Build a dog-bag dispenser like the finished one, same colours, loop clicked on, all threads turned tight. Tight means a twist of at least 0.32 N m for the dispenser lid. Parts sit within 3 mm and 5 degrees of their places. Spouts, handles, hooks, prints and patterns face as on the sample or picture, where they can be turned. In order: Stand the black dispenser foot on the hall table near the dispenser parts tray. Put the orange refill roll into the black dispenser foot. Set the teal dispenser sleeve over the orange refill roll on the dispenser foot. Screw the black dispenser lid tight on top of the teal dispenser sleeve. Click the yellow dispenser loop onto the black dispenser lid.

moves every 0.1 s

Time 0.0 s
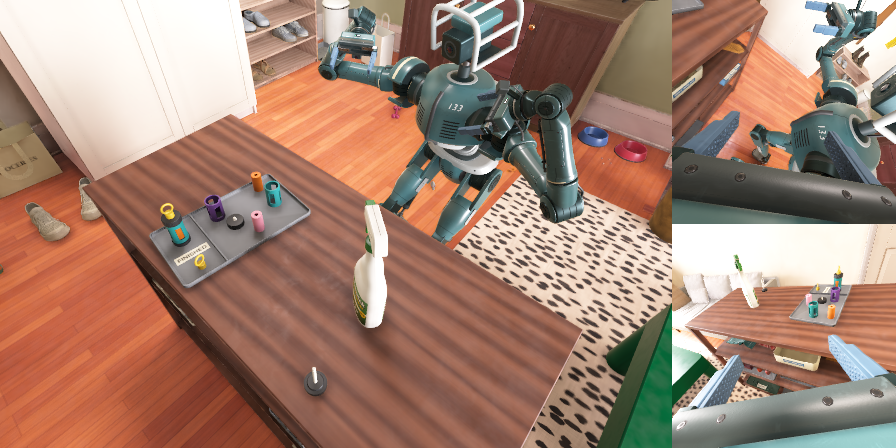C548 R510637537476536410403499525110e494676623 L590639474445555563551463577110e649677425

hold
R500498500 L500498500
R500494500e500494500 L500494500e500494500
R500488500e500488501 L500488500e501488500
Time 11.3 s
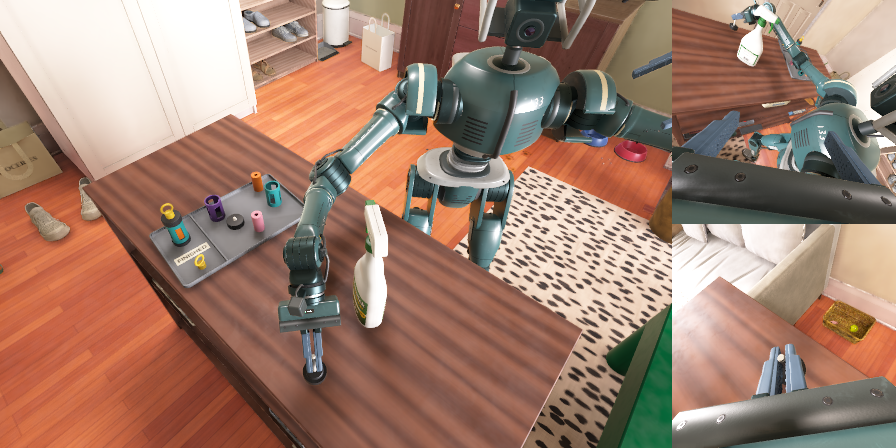C548 R487673316509569429401500488006e494653427 L650594415416555504480463591110e726632423

R496466528
R496470530
R497472529
R497477523
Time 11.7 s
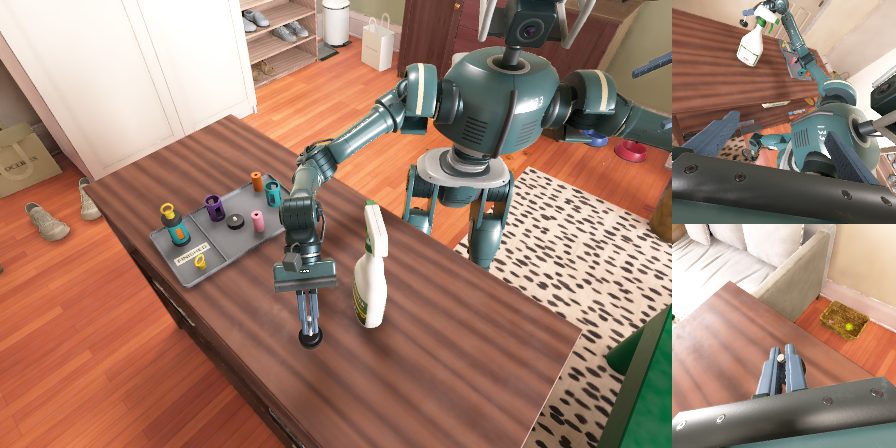C548 R486659329508569428401499488006e486650437 L650594415416555504480463591110e726632423

R498485515
R499492508
hold
hold
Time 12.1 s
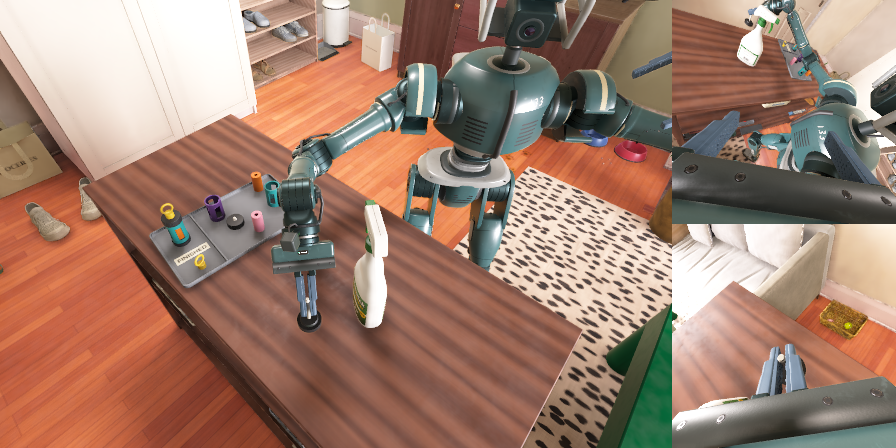C548 R485654333509569429401500488006e484649440 L650594415416555504480463591110e726632423

hold
B499499496
B497494484
B494488468
B491483452
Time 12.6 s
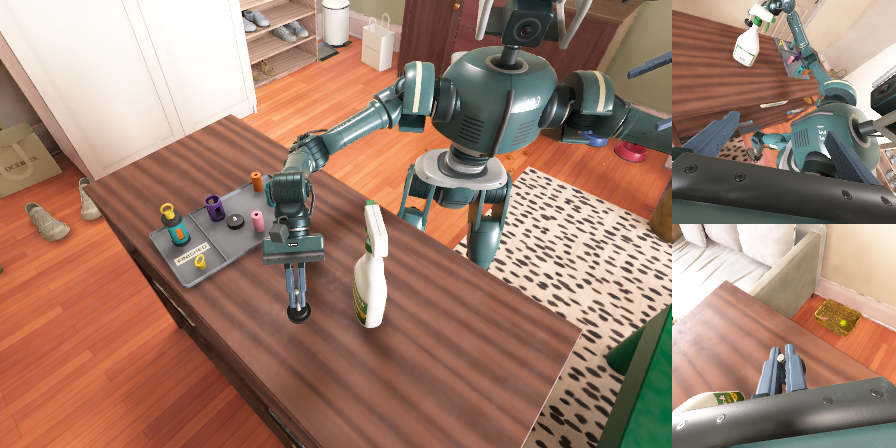C548 R477654340505570428400499492006e479649447 L646594414416554508485463591110e721632419

B489479441
B487477434
B486476431
B486477432
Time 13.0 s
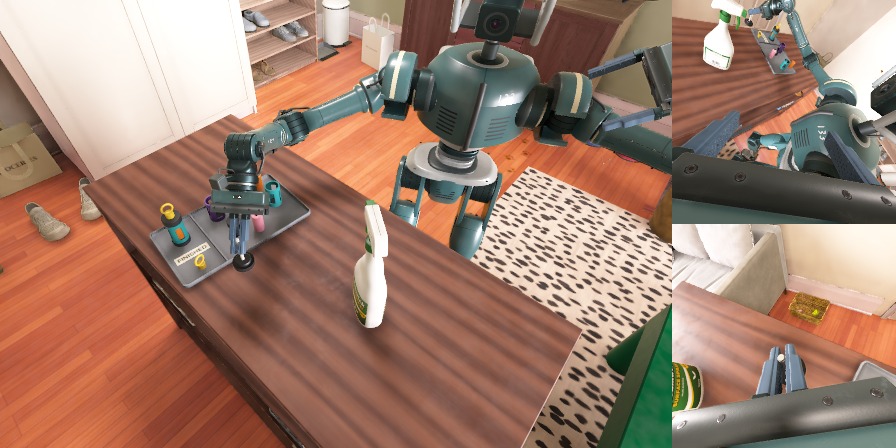C548 R442655374492569428401500511006e466649478 L622594415420555524502463593110e698632405

B488478438
B491482449
B494487463
B496493480
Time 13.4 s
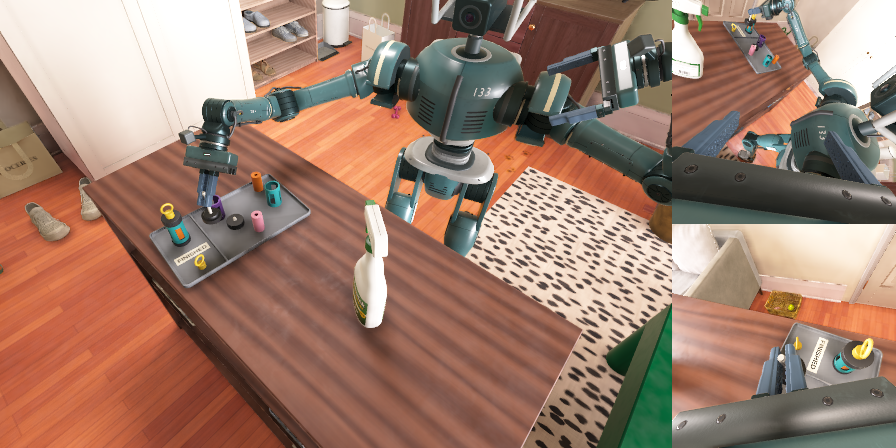C548 R419655406481569430404500526006e459649505 L603594419424555536516463591110e677632397

hold
hold
hold
hold
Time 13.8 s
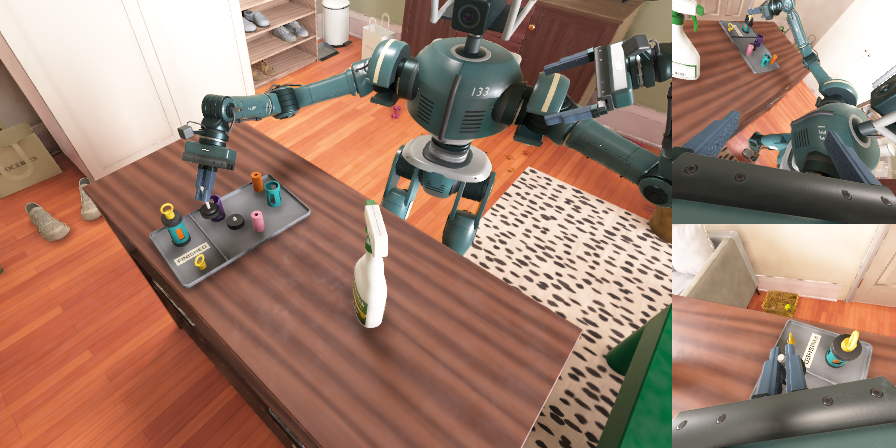C548 R419654408480569431404500527006e459649507 L603594419425555537517463591110e676632397

hold
hold
hold
R512504500500499500500
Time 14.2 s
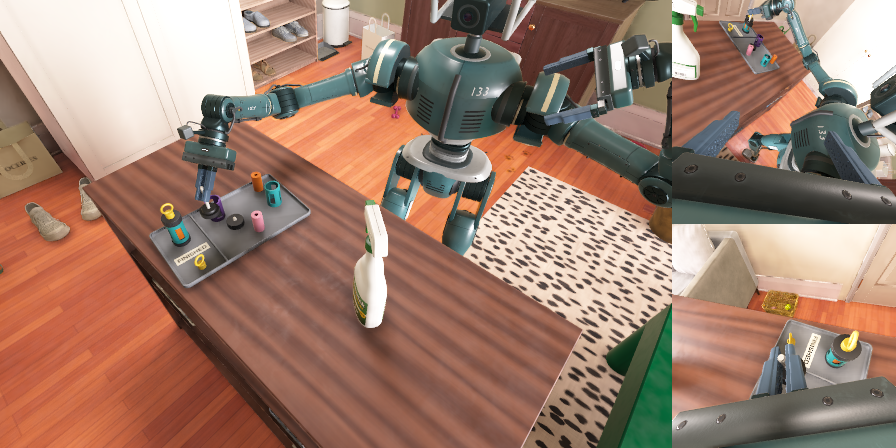C548 R419655408480569431404500527006e459649507 L602594419425555537517463591110e676632397

R525507500500497500500
R538510500500496500500
R546513500500495500500
R550515500500495499500
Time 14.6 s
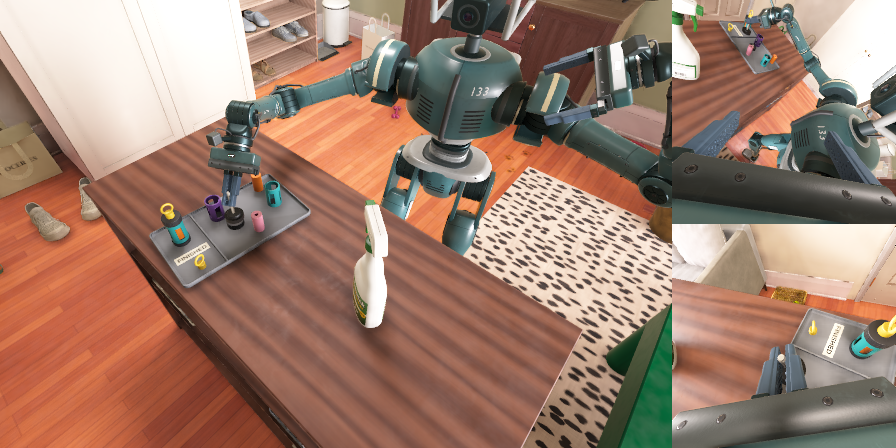C548 R436659408484569430402499522007e459652512 L602594419425555537517463591110e676632397

R550514501500495499500
R550514500500495499500
R551514500500494500500
R551514500500494500500
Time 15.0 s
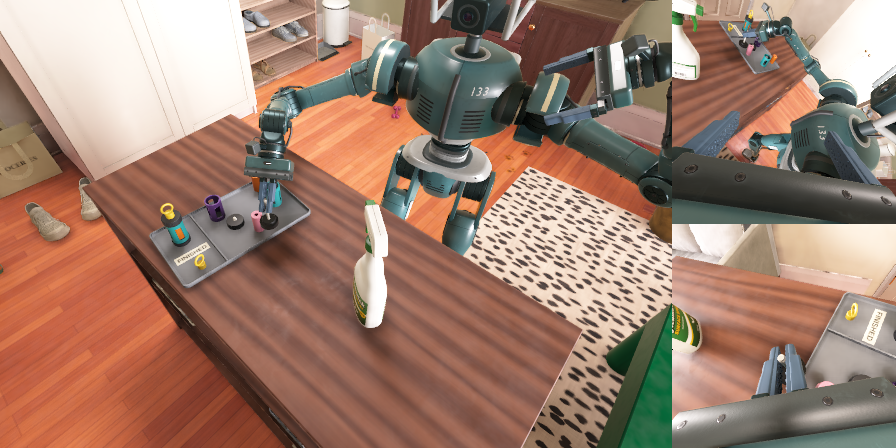C548 R457665408489569429401499514007e460656516 L602594419425555537517463591110e676632397

R551515501500495500500
R551514500500495499500
R549513500500495499500
R550514500500494500500
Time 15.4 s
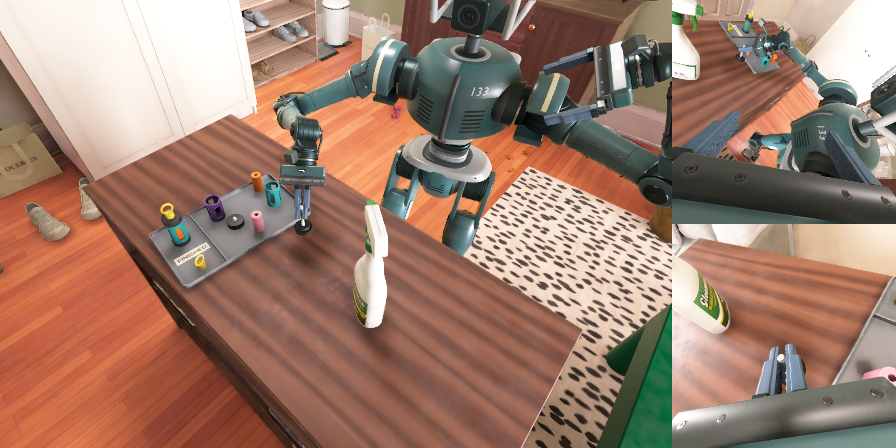C548 R479671408495569428400500507007e462660515 L602594419425555537517463591110e676632397

R547514500500495500500
R537517501500496500500
R524520500
R511521500500499499500
